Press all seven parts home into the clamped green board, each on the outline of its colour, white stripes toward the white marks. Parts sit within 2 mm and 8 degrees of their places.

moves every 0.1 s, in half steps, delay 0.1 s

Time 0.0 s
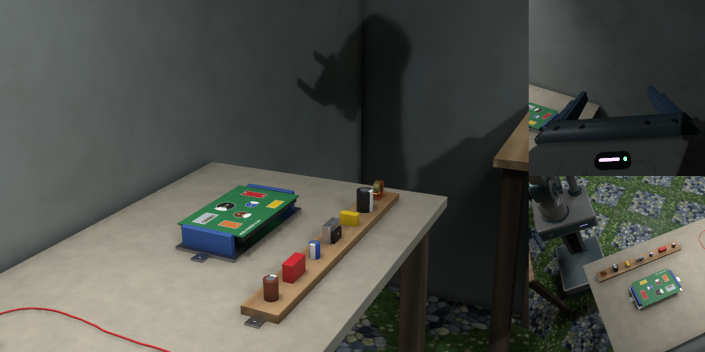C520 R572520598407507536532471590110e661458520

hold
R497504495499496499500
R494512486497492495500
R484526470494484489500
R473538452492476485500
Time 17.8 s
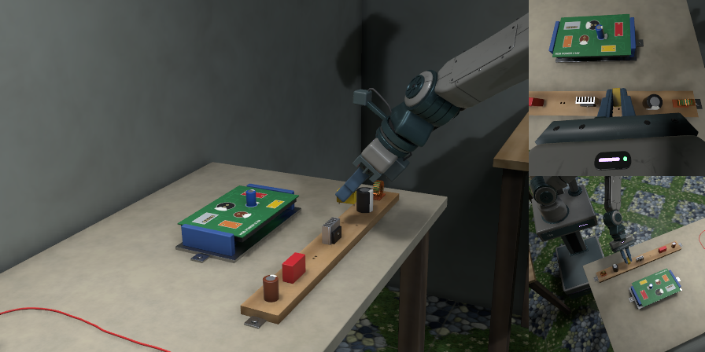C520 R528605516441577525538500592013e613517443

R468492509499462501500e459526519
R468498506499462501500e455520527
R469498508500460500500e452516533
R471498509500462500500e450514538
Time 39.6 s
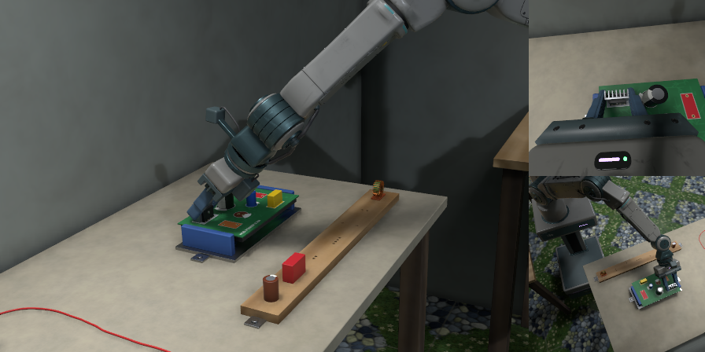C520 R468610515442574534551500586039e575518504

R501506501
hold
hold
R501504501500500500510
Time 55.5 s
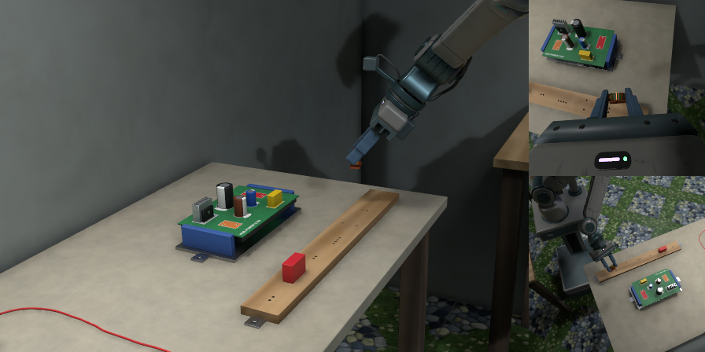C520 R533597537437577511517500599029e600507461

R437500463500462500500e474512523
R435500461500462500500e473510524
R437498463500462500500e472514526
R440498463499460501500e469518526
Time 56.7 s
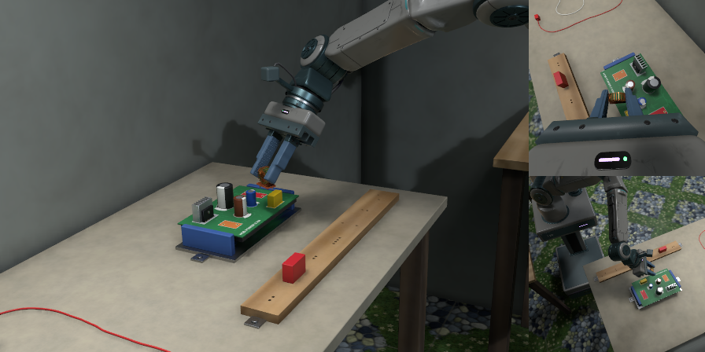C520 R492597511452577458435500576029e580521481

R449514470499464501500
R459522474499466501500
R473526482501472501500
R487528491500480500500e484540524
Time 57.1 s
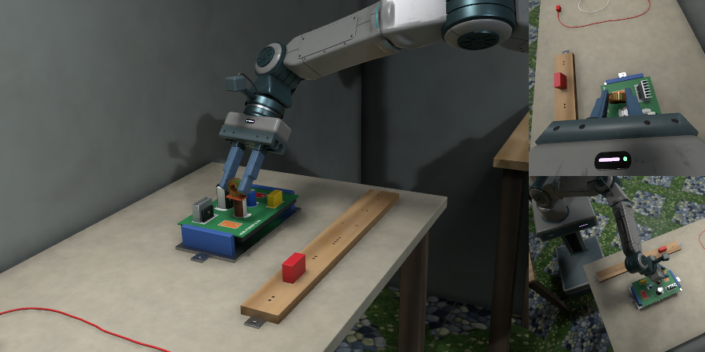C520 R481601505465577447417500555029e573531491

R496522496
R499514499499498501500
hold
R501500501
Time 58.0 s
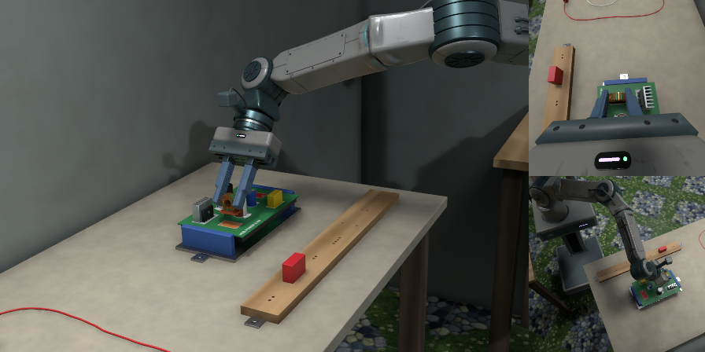C520 R480606504468577444413500550029e572535493

R500512500
R501510501501500499500
R500510500
R500510500
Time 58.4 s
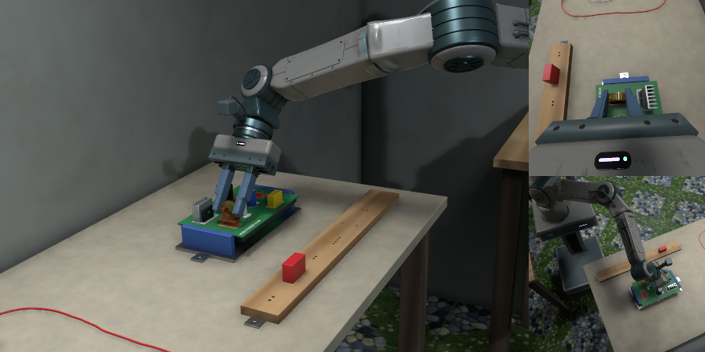C520 R480609504468577445413500550029e571537493

R500514500
R500514500
R501514501
R501510501
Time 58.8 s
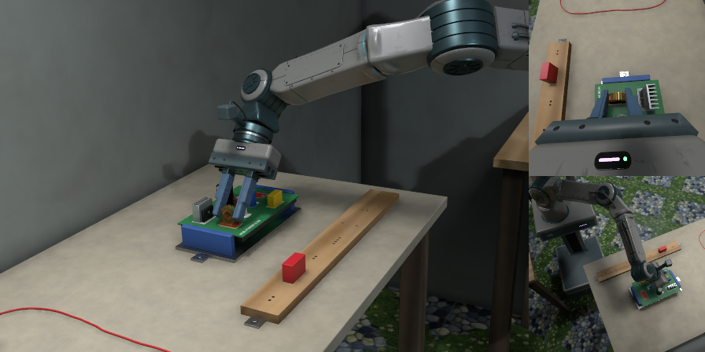C520 R480611504468577444413500550029e571537494

R501504501
R501502501
hold
hold
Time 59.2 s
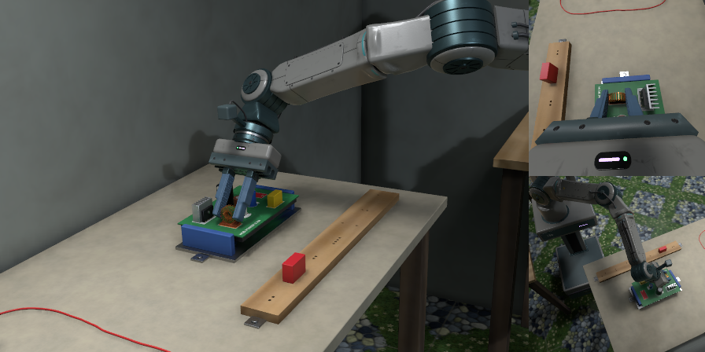C520 R480611504468577445413500550029e571537494

R500502500500500500510
hold
hold
hold
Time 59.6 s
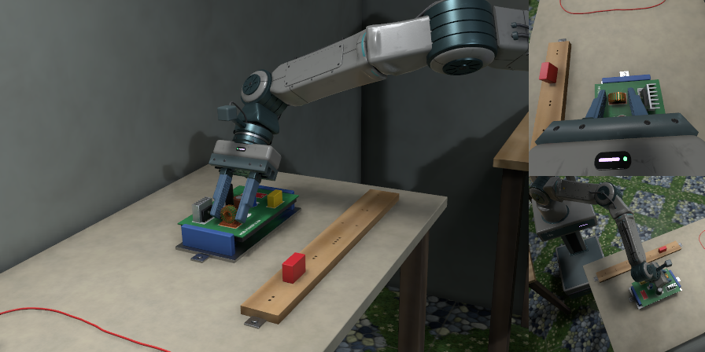C520 R480611503468577444413500550039e571537494

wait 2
R501488501
R501474501e505488494
R501454499e507480493
R502438494499500501500e511466491
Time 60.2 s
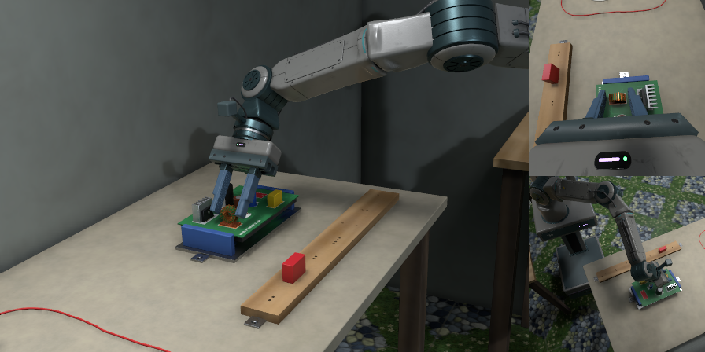C520 R480607504468577445414500550039e572535493

R510428485e516452482
R521430473e522450469
R534448453e531452450
R544470438497500500500e537458437
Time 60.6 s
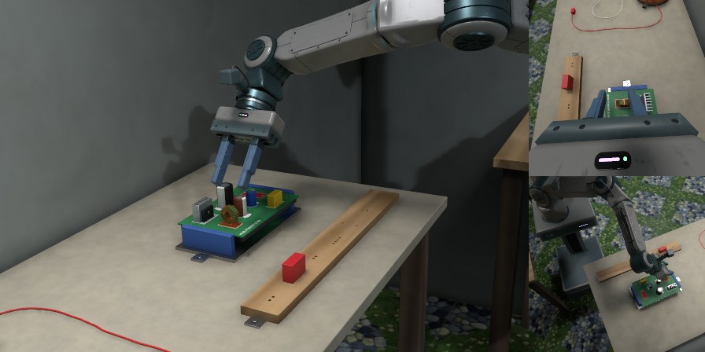C520 R482594501467576444414500550039e575527489

R548494431e540468434
R550516429499500501496e539480435
R551542428e536492438
R551558428e530504442
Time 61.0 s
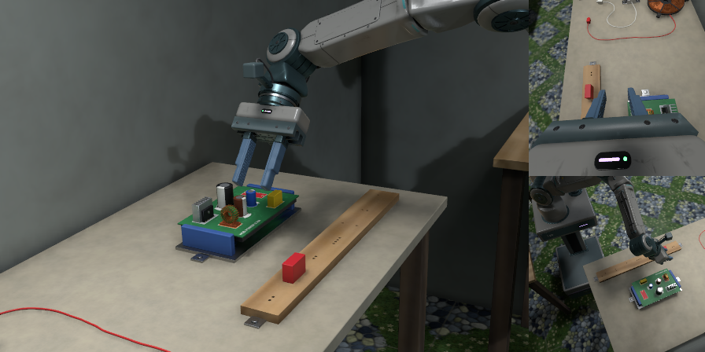C520 R494593484466575443414499550035e585519471

R547566435499500499500e525514447
R542566441497500500500e520520456
R530550457
R520532475
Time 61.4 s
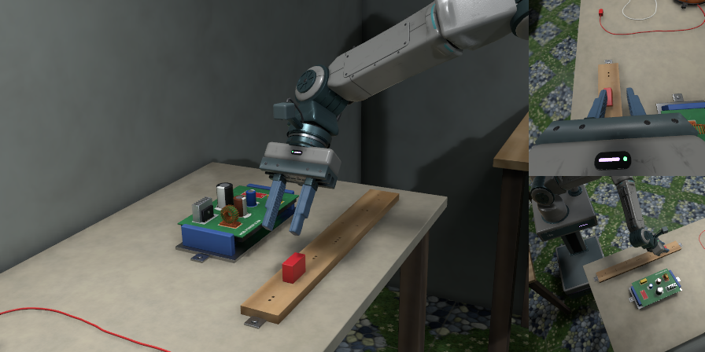C520 R504607470466574442414500551035e590522462

R509514490
hold
hold
hold
hold
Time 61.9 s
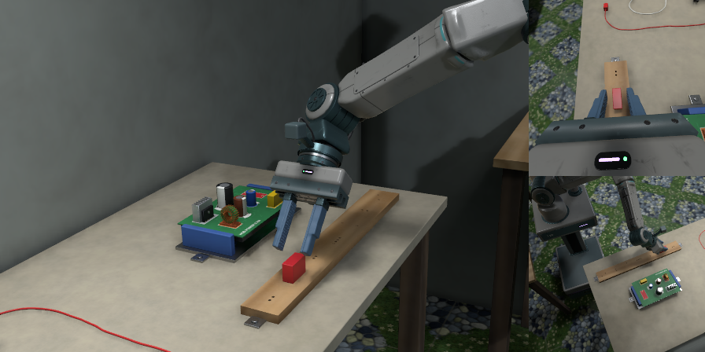C520 R505609468466574442414500550035e591523461

R500518497
R500538497
R500538497e493526496
R500526500
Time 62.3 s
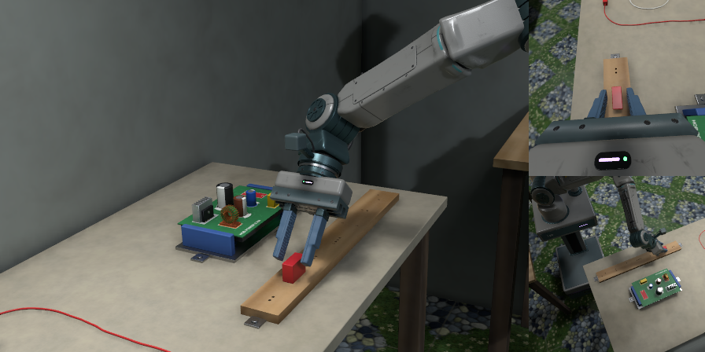C520 R505615467467575442414500550035e589526461

R501514501
R501506501
R500502500
hold
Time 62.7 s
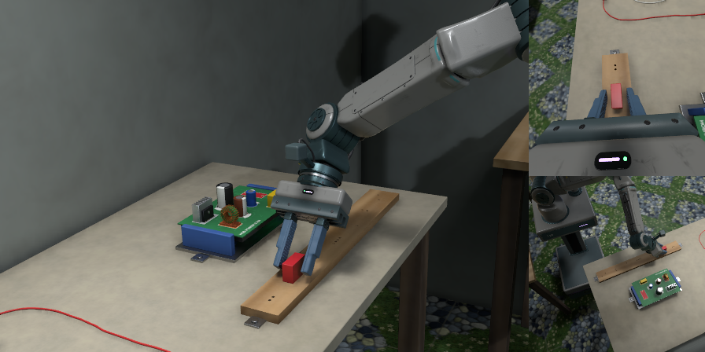C520 R505617467466574442414500550035e589528461

hold
R500500500500500500465
hold
hold
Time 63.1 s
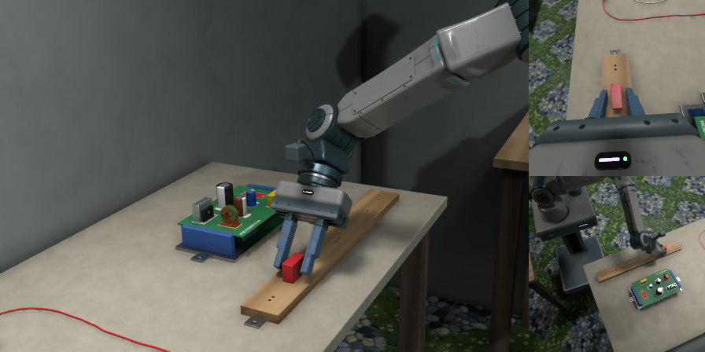C520 R505617467466575442414500550017e589528461

hold
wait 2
R501488501
R500474503
R498454509500506500500e514472496
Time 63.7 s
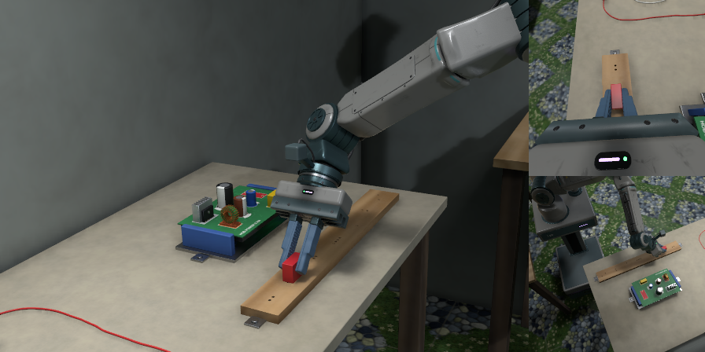C520 R505616467466574442414500550017e589526461

R495438517500514500500e521460494
R492432533500524500500e523452499
R486436549500534500500e523454501
R484454558500538500500e517468502
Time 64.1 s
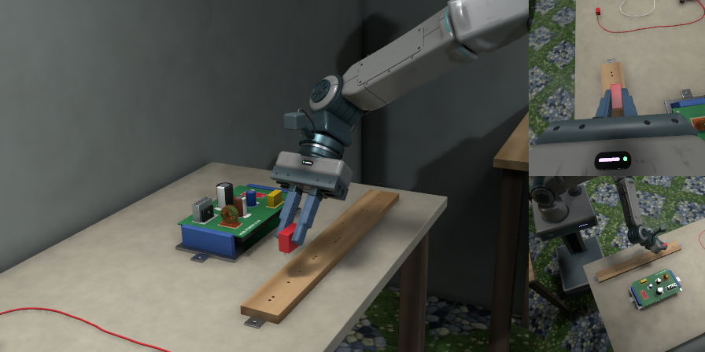C520 R504603473459574448421500562017e594517461

R484474563500538500500e509482502
R483490565500538500500e501494501
R481498566501538501500
R484500566501538501500
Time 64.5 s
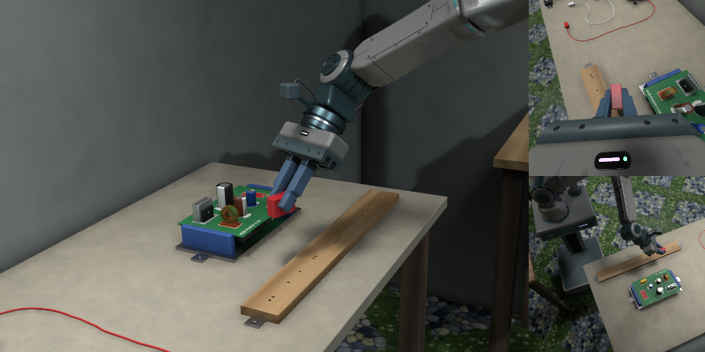C520 R500598487446574461442500582017e595514461

R484500566500538500500
R486500567500540500500e496506502
R486500567500540500500e496508499
R485500565500538500500e494508500
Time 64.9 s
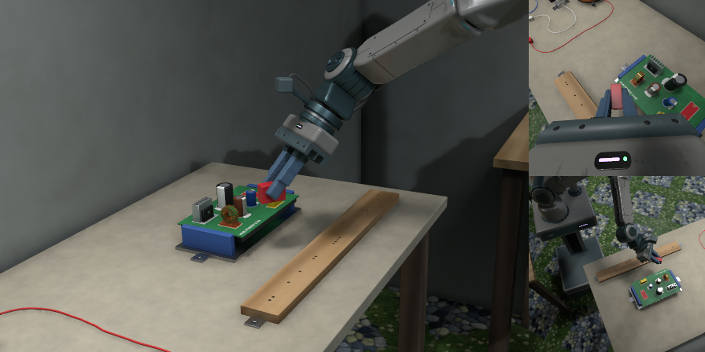C520 R497598501436574479469500595017e594515462

R486500567501538499500
R486500567503538500500
R487500566501538501500
R490500566500538500500e489510509
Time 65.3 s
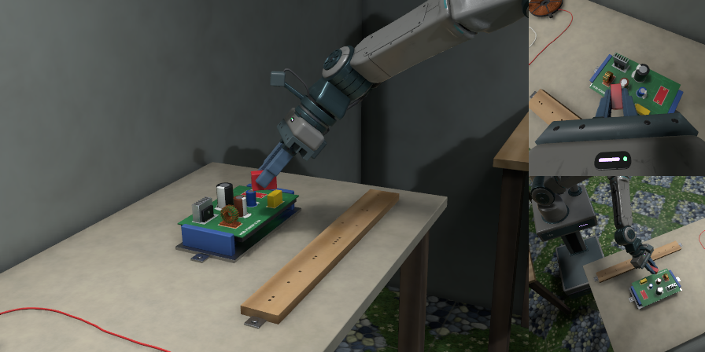C520 R493598516433574498497500600017e592516464

R488500567500538500500e488512511
R488502567500538500500e485510514
R490504566500538500500e484512515
R491514559501538499500
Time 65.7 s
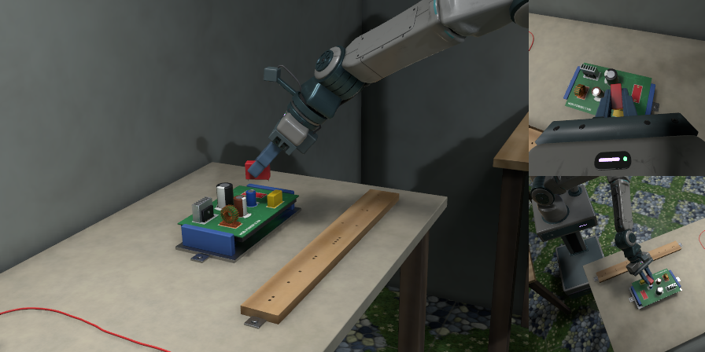C520 R491598530435574517526500597017e588519467

R494524549501536499500
R496528534501530501500
R500528518501520501500
R500522506500510500500
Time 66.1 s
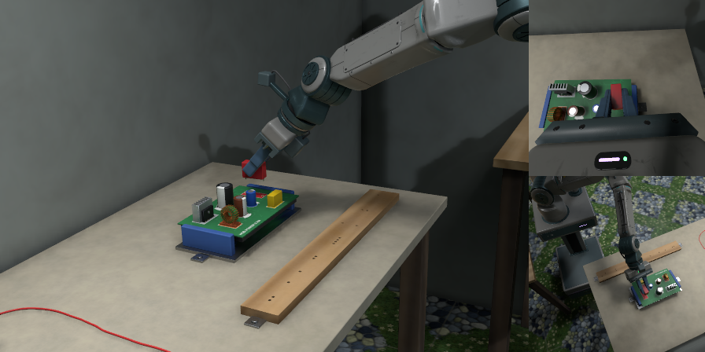C520 R489603540441574533548500588017e585524468

R501514501
R501506501
hold
R500500500
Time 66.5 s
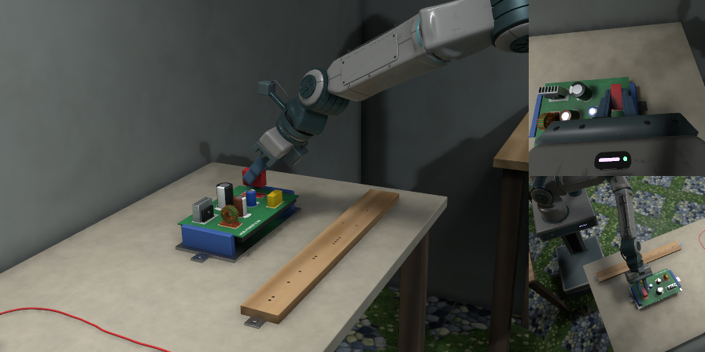C520 R489606540442574534550500586017e585525468

hold
R500500500
R497506500
R496512499499498501500
R497512500
R500510500
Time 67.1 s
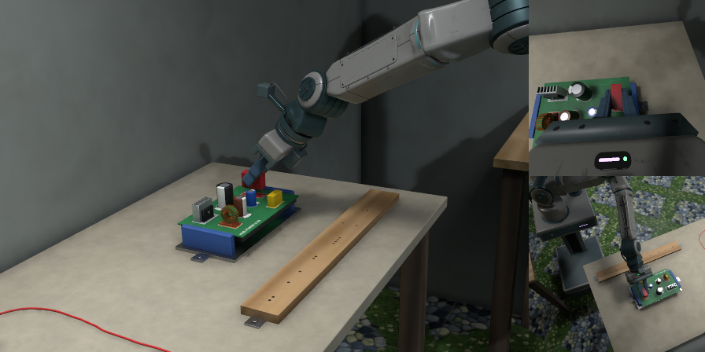C520 R489608540442574533550500587017e584526469

R500510500
R500510500e498516493
R500510500e499516492
R500514500e499508499
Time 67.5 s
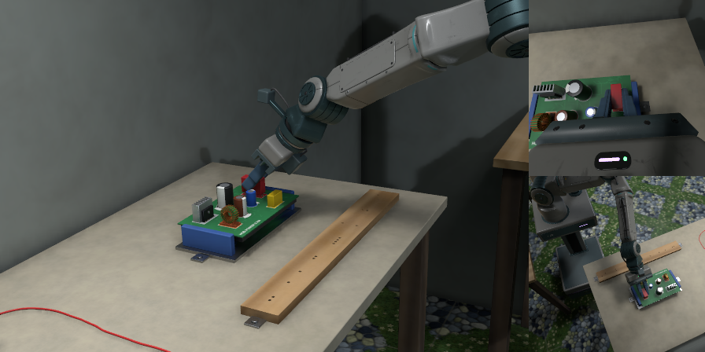C520 R489610540442574533550500587017e584529468

R500514500
R500516500
R500510500
R500506500
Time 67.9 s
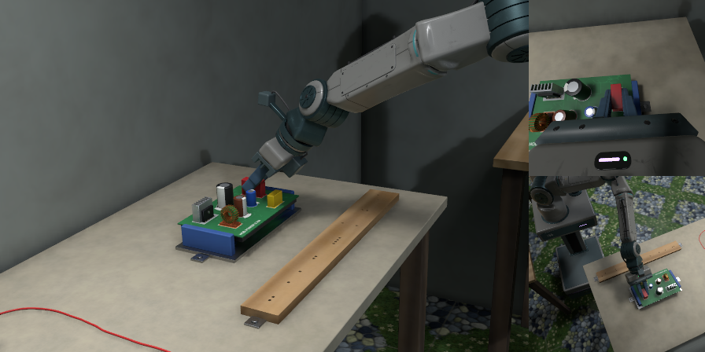C520 R489611540441574533550500587017e583529468

R500504500500500500500
hold
hold
R500504500500500500510
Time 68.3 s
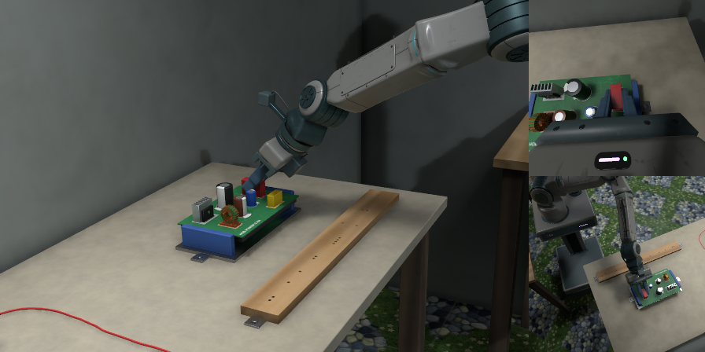C520 R489611540441574533550500587017e583529468

hold
hold
hold
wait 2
R501488501
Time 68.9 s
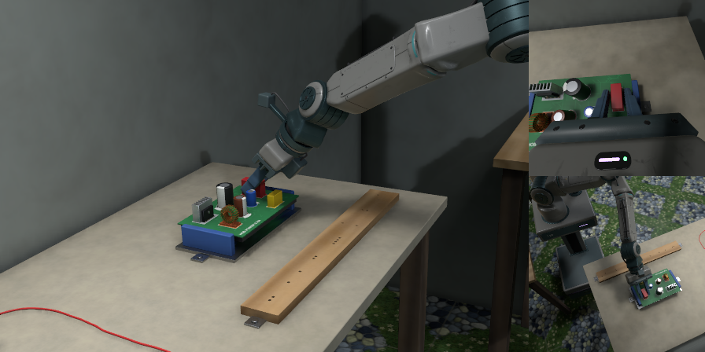C520 R489611540441574533550500587027e583529468

R501474501499498499500
R501454499499496499500e510472501
R504438498500494497500e515464498
R517428496500494497500e524450494
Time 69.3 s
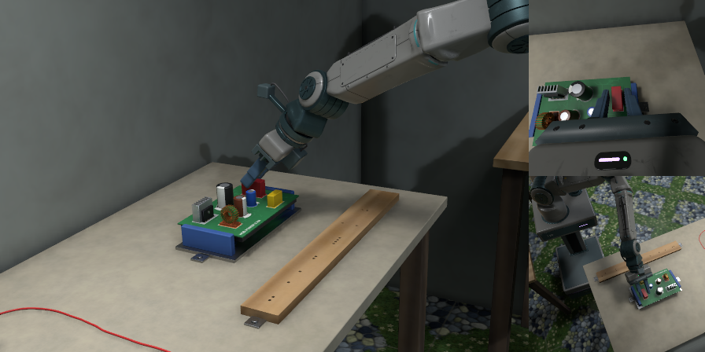C520 R489604540441574532548500588027e585523469

R535426494499494499500e535438491
R556432488499494499500e547432483
R574444486499494499500e555430480
R584464484499494499500e558436480
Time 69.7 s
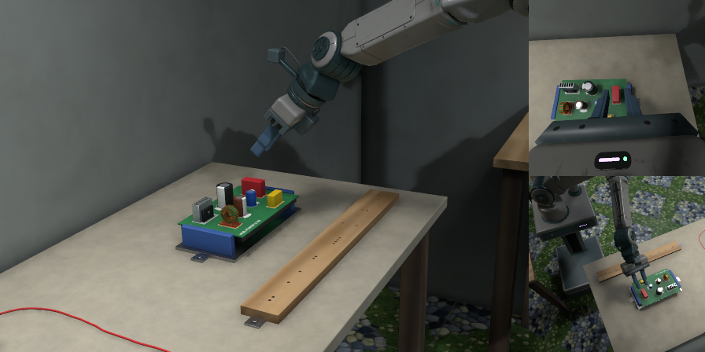C520 R498588538441575529544500590027e595508465

R588484482500494497540e555448480
R584496484500496497540e550460480
R574500486500496497540e543470482
R553502491500496497540e530482487
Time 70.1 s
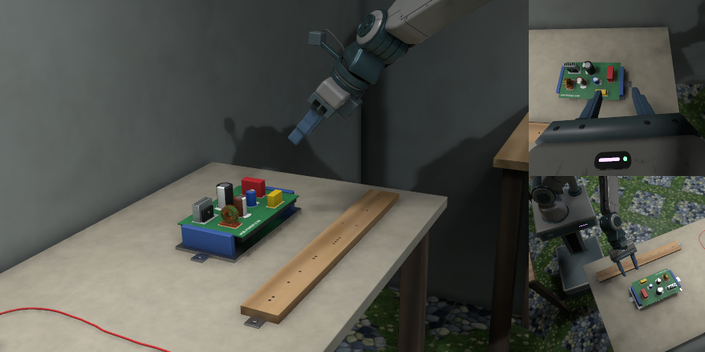C520 R517585534441576526540500592067e606499461

R532502494500496500538
R515502498500498500500
R506500500
hold
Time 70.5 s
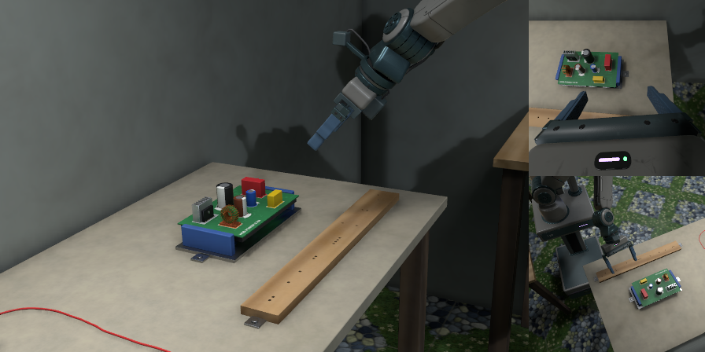C520 R523585533440576525538500592110e609498460

hold
hold
hold
hold
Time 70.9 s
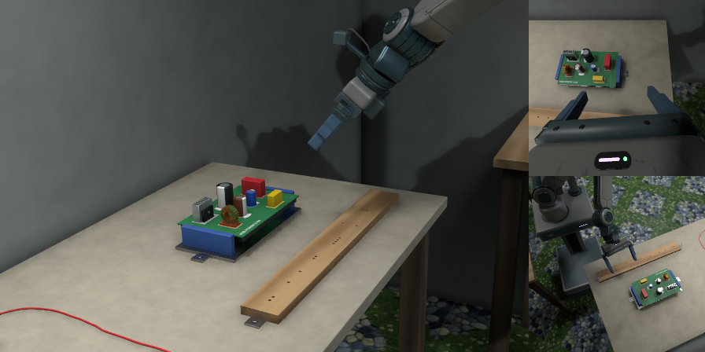C520 R523585533440576525538500592110e609498460

hold
hold
hold
hold
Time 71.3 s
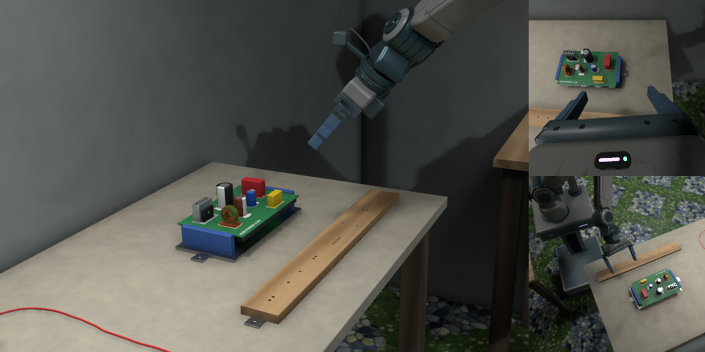C520 R523585533440576525538500592110e609498460

done
